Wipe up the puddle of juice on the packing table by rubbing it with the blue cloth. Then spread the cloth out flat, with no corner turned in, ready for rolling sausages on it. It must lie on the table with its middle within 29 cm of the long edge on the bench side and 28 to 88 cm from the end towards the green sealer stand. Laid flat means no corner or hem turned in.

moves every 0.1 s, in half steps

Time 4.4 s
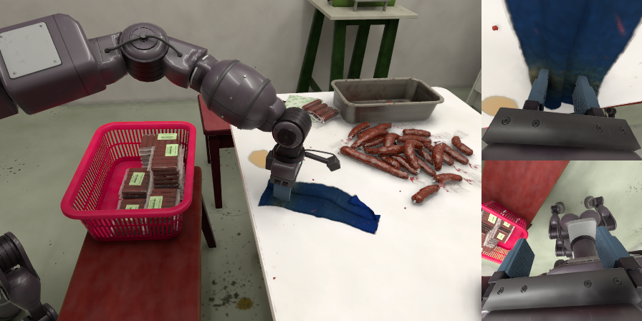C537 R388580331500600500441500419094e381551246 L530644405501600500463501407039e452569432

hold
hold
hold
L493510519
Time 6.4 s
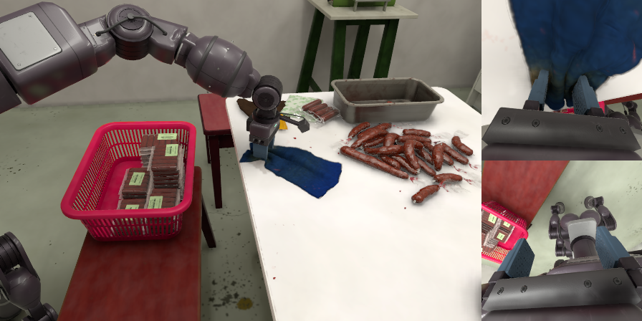C537 R388580331500600499441500419094e381551246 L520644444500600500460500408038e440565452

L504506443500496500500
L506506437500496500500
L503506441500496500500
hold
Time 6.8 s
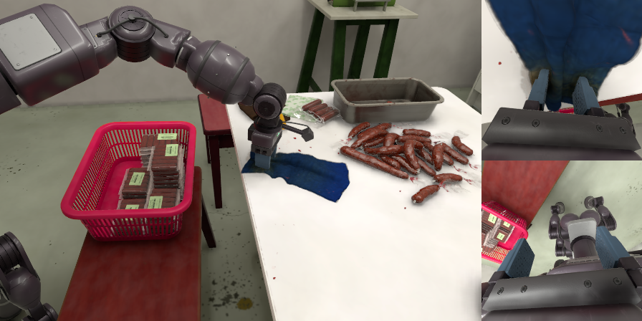C537 R388580331500600500441500419094e381551247 L520644433500600500462500407038e441565450

L495506494500502500500
L492506524500504500500
L487506546501506502500
L486506562501506502500
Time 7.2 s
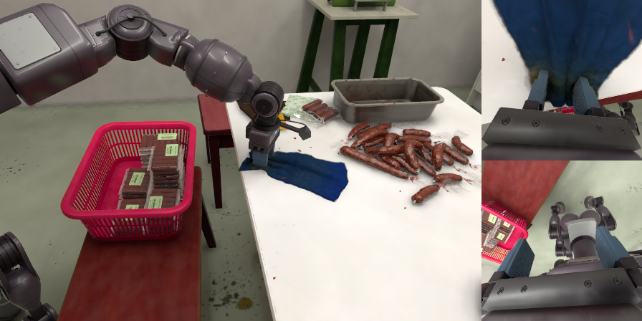C537 R388580331500600500441500419094e381551246 L519644438500600500460500409039e440565452

L486504564500506500500
L486504560502506499500
L488504550502506499500
L495504513503502501500
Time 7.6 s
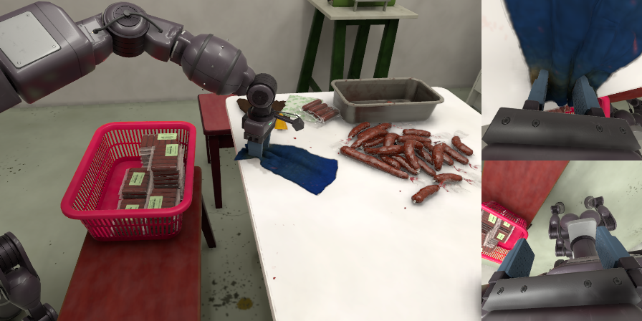C537 R388580331500600500441500419094e381551246 L516644448500600500456500410039e437565456

L506506475501496502500
L512506446500494500500
L514506440500492500500
L513506438500492500500
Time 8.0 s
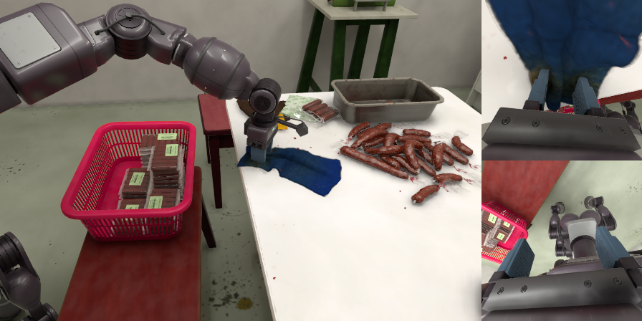C537 R388580331500600499441500419094e381551247 L518644439500600500460500408039e439565454

L514506438500492500500
L514506438500492500500
L517506439500492500500
L522506439500488496500
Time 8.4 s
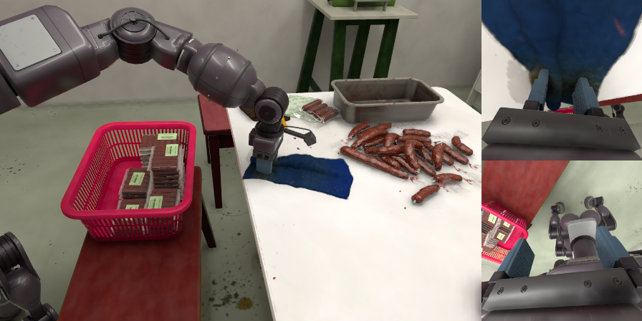C537 R388580331500600499441500419094e381551246 L521644428500600500466500406039e443566448

L525504437498482492500
L531504434497476488500
L536504436498470486500
L532504442498472486500
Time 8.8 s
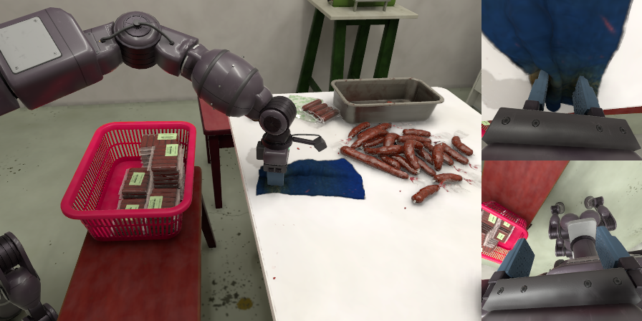C537 R388580331500600499441500419094e381551247 L526644417507600499480501402038e447566442

L528504456497478488500
L517506474498488492500
hold
hold
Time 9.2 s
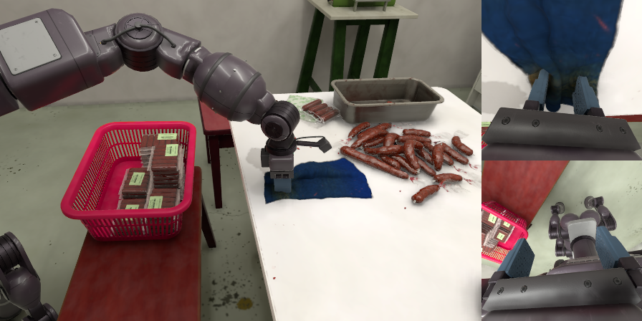C537 R388580331500600499441500419094e381551247 L530643411512599499490500401038e448566439

hold
L506506484500486500540
L509506472500472500540
L510506462500464500540
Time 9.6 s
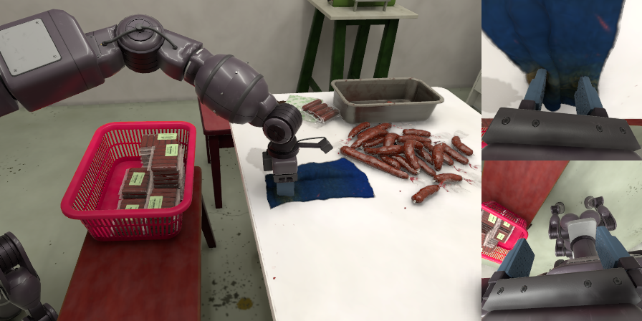C537 R388580331500600500441500419094e381551246 L531643408512599500502500400052e449566437

L509506463499462498540
L509506463499460498535
L509506463502460499500
L509506463502460499500
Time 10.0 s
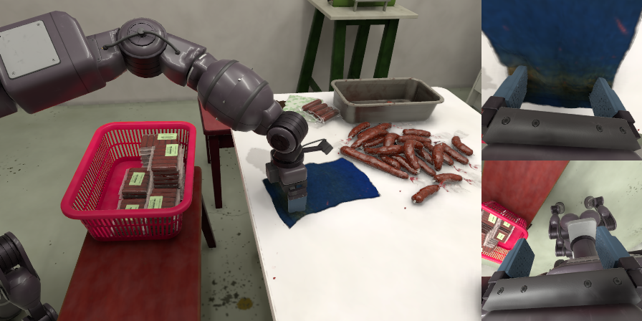C537 R388580331500600499441500419094e381551247 L532643402512599503525500403094e452566432

L509506463500460500500
L510506464500460500500
L510506462500460500500
L509506463502460499500
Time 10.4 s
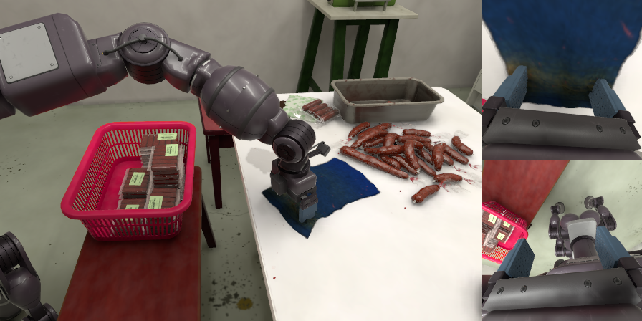C537 R388580331500600499441500419094e381551246 L534643395510599506550500413094e455567425

L509506463502460499500
L509506463500462500500
L510508460500462500500
L511506453500468500500
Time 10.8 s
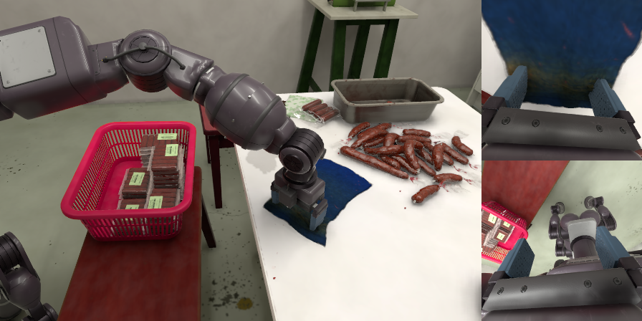C537 R388580331500600499441500419094e381551247 L536643387508599509573500432094e457568417

L510506442500472500500
L510508433500476500500
L510506429502476499500
L510508424502476499500
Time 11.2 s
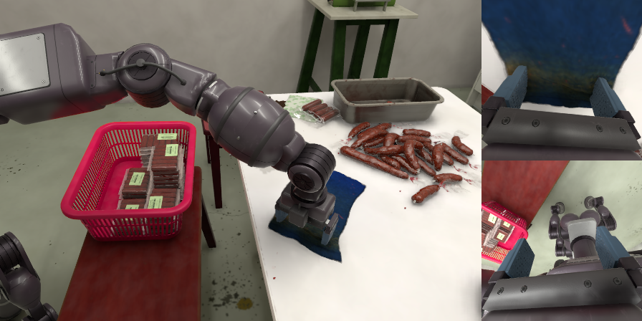C537 R388580331500600499441500419094e381551247 L538643374506599511584501445094e460570404

L511508426499476498500
L509508436499480498500
L507508450500486500500e502532453
L505508469500492500500e500526473
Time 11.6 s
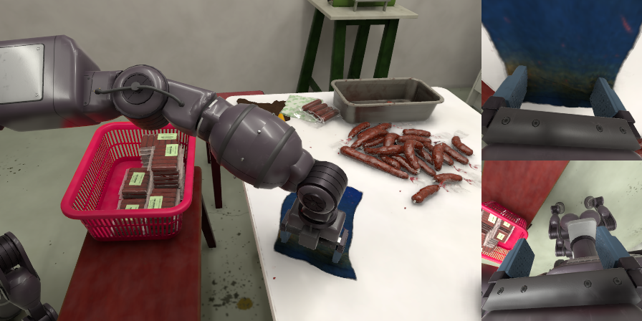C537 R388580331500600500441500419094e381551247 L540643363505599511590500456094e460575392

hold
hold
hold
hold
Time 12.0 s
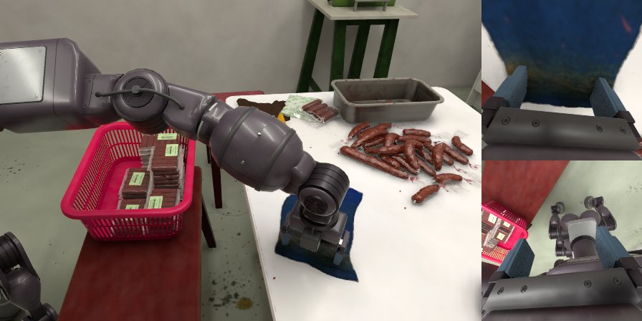C537 R388580331500600499441500419094e381551246 L540643363505599511590500456094e461576391

L499490498
L496472497
L491452500
L484440503
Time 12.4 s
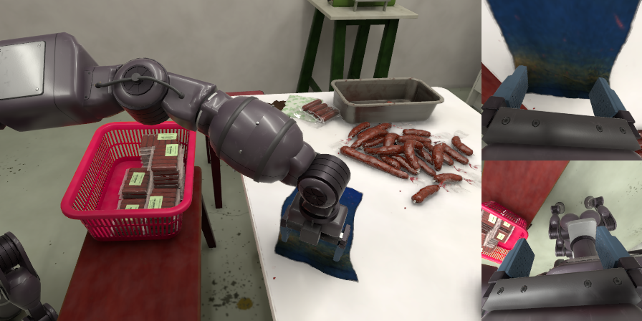C537 R388580331500600499441500419094e381551247 L539637362505599511590500456094e460572393

L468442507
L450452506
L427458510
L412462511
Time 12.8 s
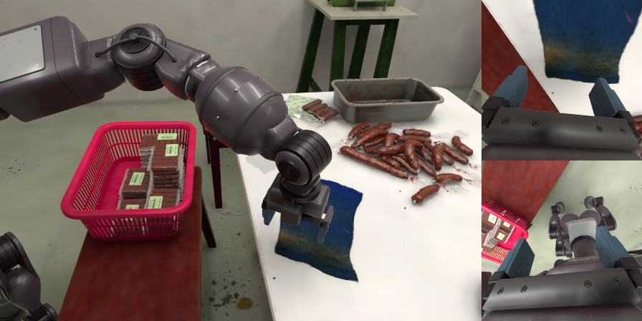C537 R388580331500600500441500419094e381551247 L527627364506599511590500456094e458562407

L404466513
L403466511
L401466512
L403466511
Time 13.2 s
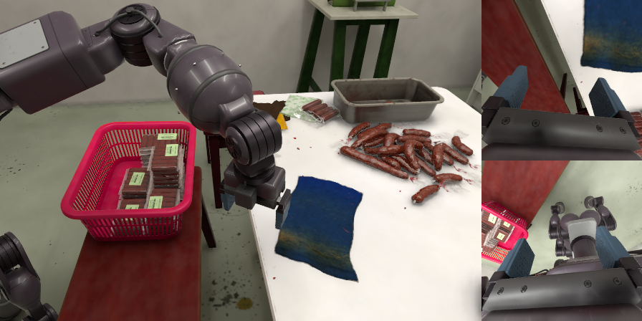C537 R388580331500600500441500419094e381551247 L508619366506599511590499456094e452558426

L408468511499498503500
L418472510
L437478508
L458484505
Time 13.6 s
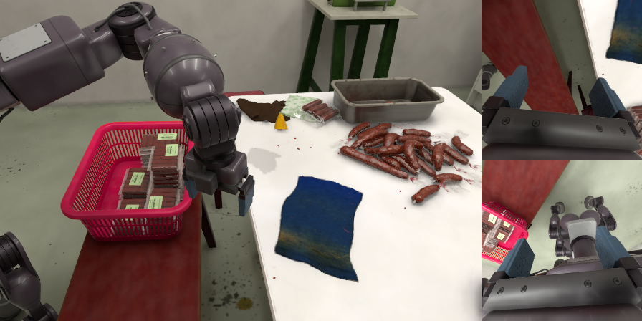C537 R388580331500600500441500419094e381551246 L493614368506599511590499457094e448560438

L479492503
hold
hold
hold
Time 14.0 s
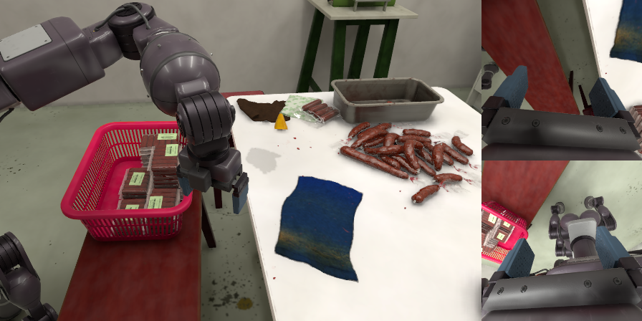C537 R388580331500600500441500419094e381551247 L491613369505599511590500457094e447560440

hold
hold
hold
hold
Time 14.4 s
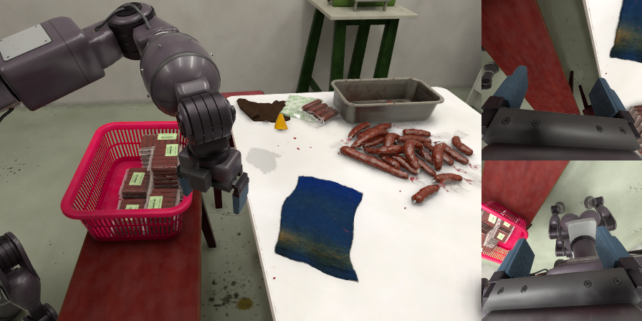C537 R388580331500600500441500419094e381551247 L491613369505599511590500457094e447560439

hold
hold
hold
hold
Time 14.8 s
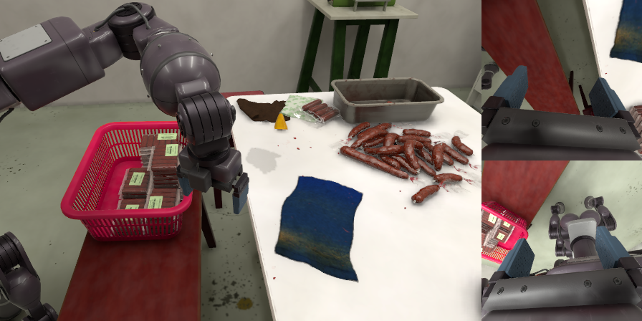C537 R388580331500600500441500419094e381551247 L491613369505599511590500457094e447560439

hold
hold
hold
hold
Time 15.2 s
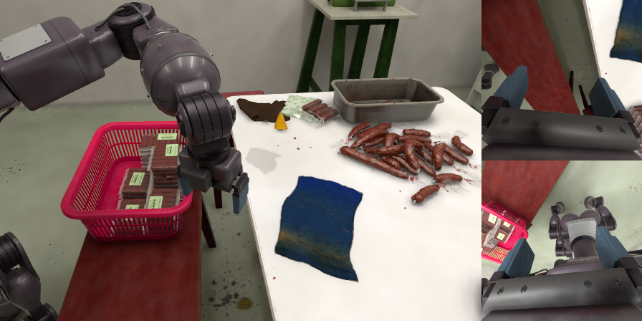C537 R388580331500600500441500419094e381551247 L491614369505599511590500457094e447560439

done
